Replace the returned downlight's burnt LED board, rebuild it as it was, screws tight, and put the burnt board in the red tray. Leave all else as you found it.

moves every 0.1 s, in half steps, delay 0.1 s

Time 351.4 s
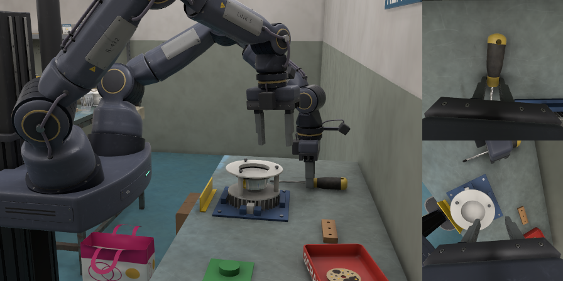C513 R534557496510599496590490457056e469470454 L564597536506600498472500404026e507492570

R481426450497408474500 L498494499
R481424451501406474500 L498478499
R479426455505408474500 L498458499
R475426458509410476500 L498450499
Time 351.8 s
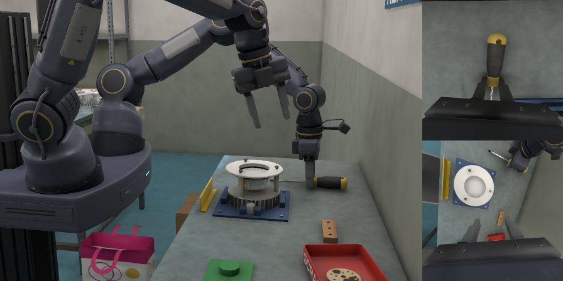C513 R530542486529596507593471520056e451463439 L564595536505600498472500404026e506491570

R475428460513412477500 L497454501
R476432462516414481500 L499470502
R474432461518414484500
R474440466518424489500
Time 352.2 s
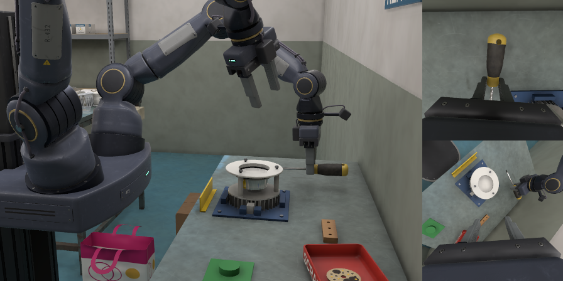C513 R525527477531588535558453566056e436462427 L564587536506600498472500404026e504487571

R477454474515442491500
R485472484511464496500
R492488494504484500500
hold
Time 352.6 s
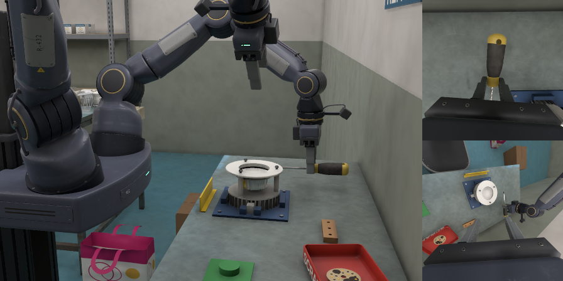C513 R521517471517582555523442578056e435467420 L564587536505600498472500404026e504487571

hold
hold
L498498499
R499500502
R498500504
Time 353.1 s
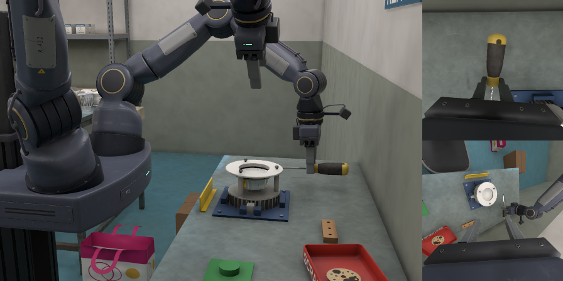C513 R521516471516582556522442578056e435467419 L564587535506600498472500404026e504486571

hold
hold
hold
L499472502
L497442501
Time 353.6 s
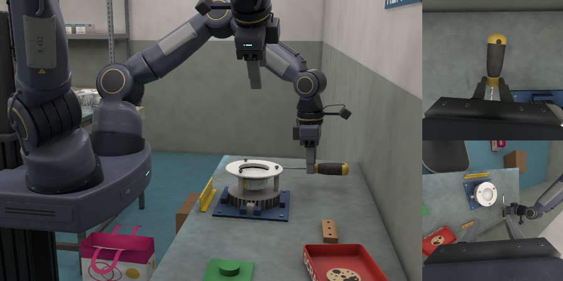C513 R521517471516582556523442578056e436467419 L564587535506600498472500404026e504487571

L494408493498506495500
L486398483497516492500
L474394466492534483500e451446526
L462406449488550474500e444448536
